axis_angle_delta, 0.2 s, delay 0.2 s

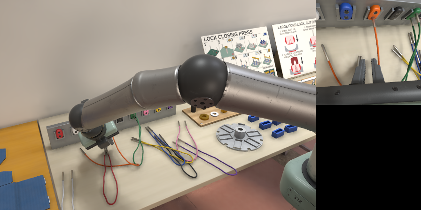R 475 -501 43, -36 -45 -81, -93 12 35, 13. Camera 663 232 606, -40 -77 -49, -89 46 0

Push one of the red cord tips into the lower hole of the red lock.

position: 0.0 0.0 -2.1; rotation: -0.16 0.99 0.03 0.6
